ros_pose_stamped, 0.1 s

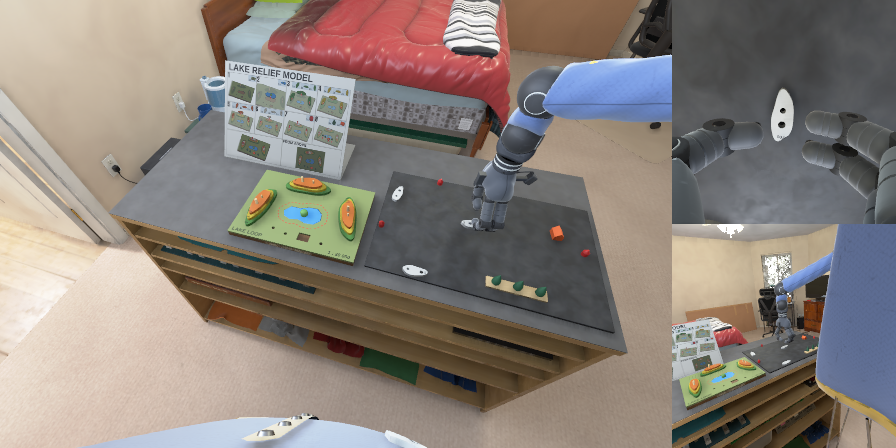R 754 -259 53, 0 0 -100, -99 -10 0, 36, tips 0 -30 159, 15 28 160, -15 28 160. Base. Camera 132 8 717, 61 13 -78, 20 -98 0
pose: {position: {x: 0.7545, y: -0.2591, z: 0.0530}, orientation: {x: -0.742, y: 0.670, z: 0.000, w: 0.002}}
gripper: {position: 0.0357}
thumb: {thumb_x: 0.0000, thumb_y: -0.0301, thumb_z: 0.1591}
index: {index_x: 0.0152, index_y: 0.0281, index_z: 0.1599}
middle: {middle_x: -0.0152, middle_y: 0.0282, middle_z: 0.1602}
base: {forward: 0.0000, left: 0.0000, turn_left: 0.000}

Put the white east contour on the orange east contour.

pose: {position: {x: 0.7550, y: -0.2581, z: 0.0435}, orientation: {x: -0.742, y: 0.670, z: 0.000, w: 0.002}}
gripper: {position: 0.0256}
thumb: {thumb_x: 0.0000, thumb_y: -0.0241, thumb_z: 0.1581}
index: {index_x: 0.0152, index_y: 0.0231, index_z: 0.1599}
middle: {middle_x: -0.0152, middle_y: 0.0232, middle_z: 0.1602}
